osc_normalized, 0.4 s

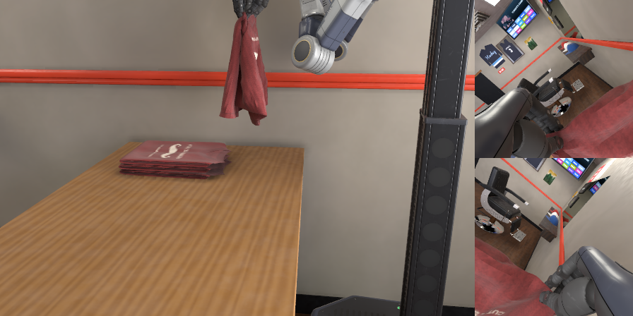R 510 -165 1328, 37 4 -93, 92 10 37, 0, tips 21 35 125, 22 53 126, 2 48 126, -13 47 122, -27 49 109. L 486 37 1327, 37 4 -93, -92 -10 -37, 2, tips 12 -35 125, 21 -51 126, 3 -53 127, -13 -49 122, -28 -49 109. Base. Camera 105 1510 1309, 25 -93 -28, -97 -26 0

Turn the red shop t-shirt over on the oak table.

[0.003, -0.009, -0.002, 0.000, 0.000, 0.000, 1.00, 0.000, 0.000, 0.000, 0.000, 0.000, 0.000, 0.000, 0.000, 0.000, 0.000, 0.000, 0.000, 0.000, 0.000, 0.000, 0.003, -0.009, -0.001, 0.000, 0.000, 0.000, 1.00, 0.000, 0.000, 0.000, 0.000, 0.000, 0.000, 0.000, 0.000, 0.000, 0.000, 0.000, 0.000, 0.000, 0.000, 0.000, 0.000, 0.000, 0.000]
